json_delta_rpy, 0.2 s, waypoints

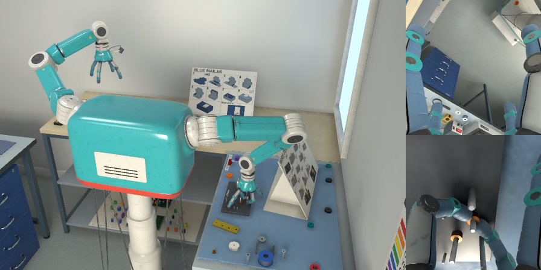R 238 -405 20, -1 1 -100, -70 -72 0, 9, tips 0 -11 110, 87 0 116, 0 11 110, -92 0 112. L 416 308 486, 0 0 -100, 0 -100 0, 126, tips 0 73 123, 73 0 123, 0 -73 123, -73 0 123. Base. Camera -1201 -575 1175, 84 22 -49, 25 -97 0

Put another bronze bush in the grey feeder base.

{"right": {"position": {"x": -0.4, "y": -0.3, "z": -0.5}, "rotation": {"roll": -0.2, "pitch": 0.0, "yaw": -0.7}, "grip": 0.06, "thumb": {"thumb_x": 0.0, "thumb_y": -0.5, "thumb_z": -0.1}, "index": {"index_x": 1.0, "index_y": 0.0, "index_z": -0.5}, "middle": {"middle_x": 0.0, "middle_y": 0.0, "middle_z": -0.1}, "ring": {"ring_x": 0.5, "ring_y": 0.0, "ring_z": 0.1}}, "left": {"position": {"x": 0.0, "y": -0.2, "z": 0.0}, "rotation": {"roll": 0.0, "pitch": -0.1, "yaw": 0.2}}, "base": {"forward": -0.4, "left": 0.0, "turn_left": 0.0}}
